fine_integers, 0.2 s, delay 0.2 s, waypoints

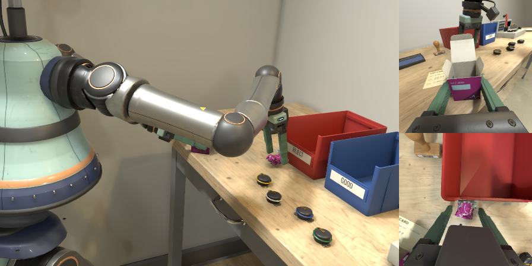R 341 -580 26, 18 -19 -96, -74 -68 0, 64. L 331 -372 27, 13 -96 -27, -99 -13 -1, 55. Camera -696 -694 480, 88 29 -37, 34 -94 6
34092,-58004,2633,27569,-12153,3784,6357,33095,-37171,2713,15102,-13335,11586,5497

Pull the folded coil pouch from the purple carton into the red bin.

34092,-58004,1433,27572,-12184,3699,6357,33059,-37187,2665,15205,-13149,11678,5238
